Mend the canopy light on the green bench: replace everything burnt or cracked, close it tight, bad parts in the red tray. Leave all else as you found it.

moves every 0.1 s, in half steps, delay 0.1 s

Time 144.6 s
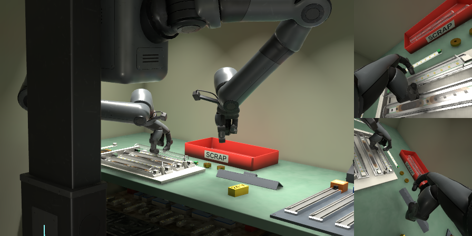C510 R538588646500600500519500598019t517522607i526571609m506544574r487540567e578487565 L486612705499600502453501412013t517474608i526435609m506455563r486458556e388557658

L500500500
hold
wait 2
L500500500498500502500
L502502502493500505500
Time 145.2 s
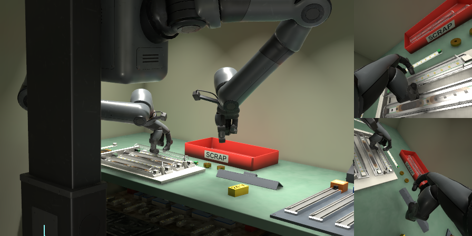C510 R538588646500600500519500598019t517522607i526571609m506544574r487540567e578487565 L486612705499600502453501412013t517474608i526435609m506455563r486458556e388557658

L505504505487500508500
L507506507485500508500
L505504507487500506500
L503504506491500505500
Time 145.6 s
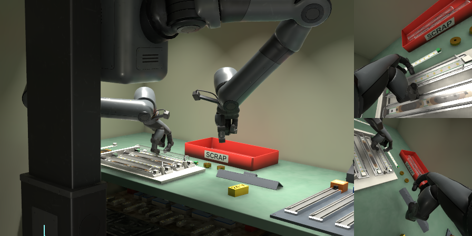C510 R538588646500600500519500598019t517522607i526571609m506544574r487540567e578487565 L486613706494600494453491412013t517474608i526435609m506455563r486458556e391557661

L500506502496500503500
L500508500
L500510500
L500510500
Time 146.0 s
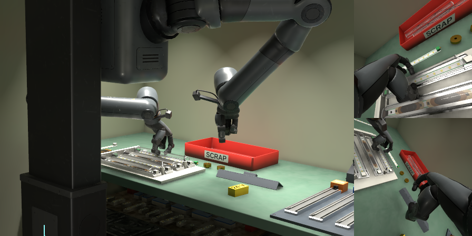C510 R538588646500600500519500598019t517522607i526571609m506544574r487540567e578487565 L487615706491599489454486412013t517474608i526435609m506455563r486458556e393558662

hold
hold
L496504498t502493497r500499500
L495502495
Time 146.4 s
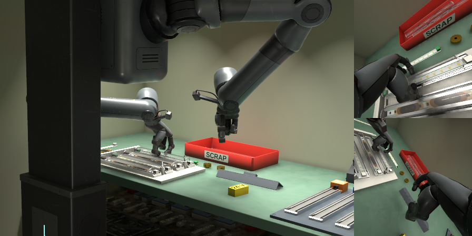C510 R538588646500600500519500598019t517522607i526571609m506544574r487540567e578487565 L487615707492599490454487412013t516475608i526435609m506455563r486458556e393558662

L493502495
L492498499
L492500501502500500500
L494502501502500498500
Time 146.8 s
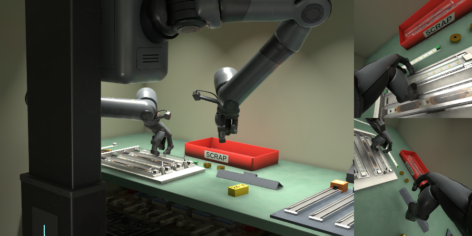C510 R538588646500600500519500598019t517522607i526571609m506544574r487540567e578487565 L486615706491599490453487412013t517474608i526435609m506455563r486457556e392557661

L499502496502500496500
L503502492504500497500
L507504491e500500498
L507504491504500499500e500500498
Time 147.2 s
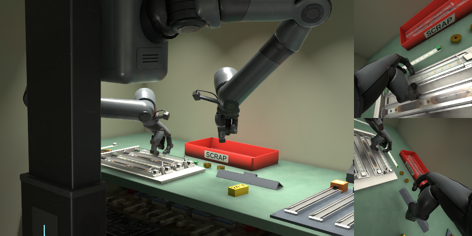C510 R538588646500600500519500598019t517522607i526571609m506544574r487540567e578487565 L486615706493599492453490412012t517474608i526435609m506455563r486457556e391557661

L501504494505500495500e493500493
L496504498507500493500e487500488
L494504501509498493500
L494506501509498493500
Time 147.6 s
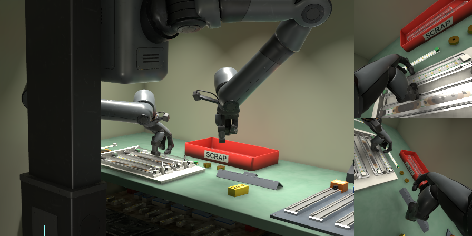C510 R538588646500600500519500598019t517522607i526571609m506544574r487540567e578487565 L487615705497600496452495412012t517474608i526435609m506455563r486457556e390557660

hold
L496506499502500498500
hold
hold
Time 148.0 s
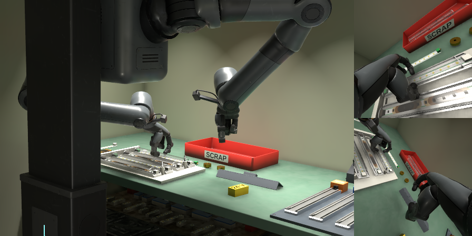C510 R538588646500600500519500598019t517522607i526571609m506544574r487540567e578487565 L486615706500600500453500412012t517474607i526434610m506455563r486457556e388557658

Lt502496499i500507497
Lt501499500i500503499
Lt500501500i500499500
L498506500t500502500
Lt500503500i500497500
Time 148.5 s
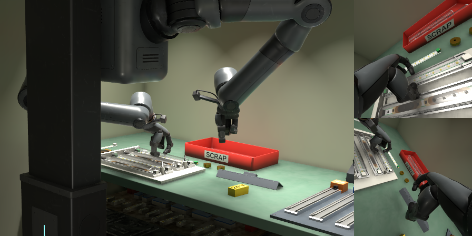C510 R538588646500600500519500598019t517522607i526571609m506544574r487540567e578487565 L486615706500600500452501412013t517474607i526434610m506455563r486457556e388557658

Lt499504500i500497500
Lt499505501i500496500
Lt499506500
Lt499506500
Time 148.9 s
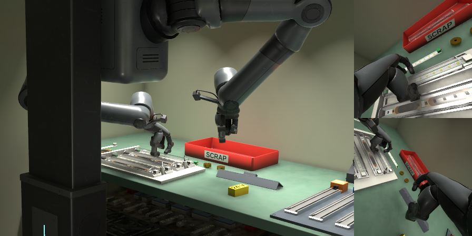C510 R538588646500600500519500598019t517522607i526571609m506544574r487540567e578487565 L487615706500600500453500412016t517475607i526431610m506455563r486457556e388557658

Lt499507500
L495504495
L497494496t500506501
L496486498
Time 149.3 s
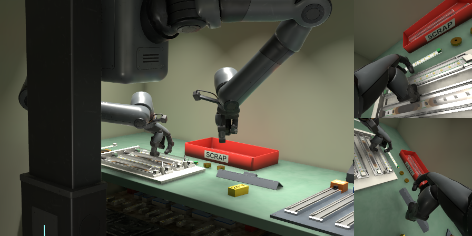C510 R538588646500600500519500598019t517522607i526571609m506544574r487540567e578487565 L487615706500600500453500412020t517478606i526429610m506455563r486457556e388557658

L503480504507506495500t500503501
L512480514511512491500t500497501i500499500m500501505r500502504
L518484520516516488500t500496500m500500506r500501505
L519490523518516488500m500500506r500501505
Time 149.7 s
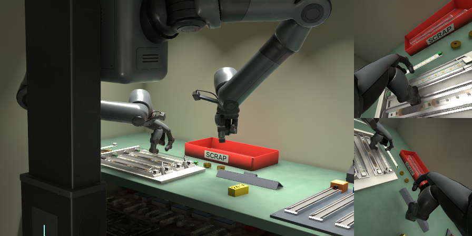C510 R538588646500600500519500598019t517522607i526571609m506544574r487540567e578487565 L487611707503600504449505414024t517482608i526429610m506456564r486457557e386556658

L512506516513512492500m500500506r500501505
L505518507i500500499m500500505r500501505
L502522500m500500504r500501504
L500524500500500498500
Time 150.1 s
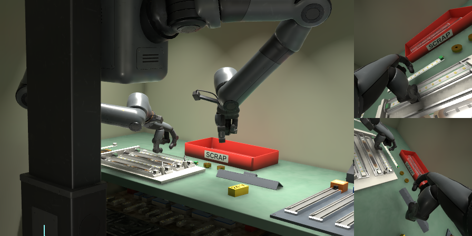C510 R538588646500600500519500598019t517522607i526571609m506544574r487540567e578487565 L490612711509599512443516420020t517479607i526428609m506456573r487459564e386556659

L500530502
R501502504500500502500 L499534504t502501502e504504497
L501534504t502502504e504504499
Lt502503505
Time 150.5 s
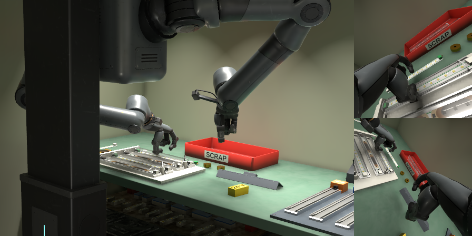C510 R537588645500600501519499598019t517522607i526571609m506544574r487540567e578487565 L490613710511599512442516420018t516477604i526429609m506456574r487460566e386556659

Lt502503506
Lt502504506
Lt503504507
Lt503505507
